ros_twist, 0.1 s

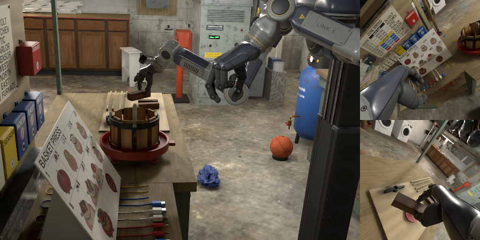R 552 -399 168, 10 -9 -99, 51 -85 13, 61, tips 15 33 124, 22 72 128, 4 145 110, -15 129 112, -32 113 96. L 371 299 351, 0 0 -100, -100 1 0, 28, tips 15 -26 125, 24 -69 125, 6 -68 125, -9 -40 66, -21 -39 60. Base. Camera 592 1217 621, -11 -93 -34, -99 11 4

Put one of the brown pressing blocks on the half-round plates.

right_twist: {linear: {x: 0.047, y: 0.189, z: 0.092}, angular: {x: 0.03, y: -0.01, z: 0.69}}
right_gripper: {position: 0.046}
right_thumb: {thumb_x: 0.000, thumb_y: 0.000, thumb_z: 0.000}
right_index: {index_x: 0.000, index_y: 0.000, index_z: 0.000}
right_middle: {middle_x: 0.000, middle_y: 0.000, middle_z: 0.000}
right_ring: {ring_x: 0.000, ring_y: 0.000, ring_z: 0.000}
right_little: {little_x: 0.000, little_y: 0.000, little_z: 0.000}
left_twist: {linear: {x: 0.000, y: 0.000, z: 0.000}, angular: {x: 0.00, y: 0.00, z: 0.00}}
left_gripper: {position: 0.028}
left_thumb: {thumb_x: 0.000, thumb_y: 0.000, thumb_z: 0.000}
left_index: {index_x: 0.000, index_y: 0.000, index_z: 0.000}
left_middle: {middle_x: 0.000, middle_y: 0.000, middle_z: 0.000}
left_ring: {ring_x: 0.000, ring_y: 0.000, ring_z: 0.000}
left_little: {little_x: 0.000, little_y: 0.000, little_z: 0.000}
cmd_vel: {linear: {x: 0.000, y: 0.000}, angular: {z: 0.00}}
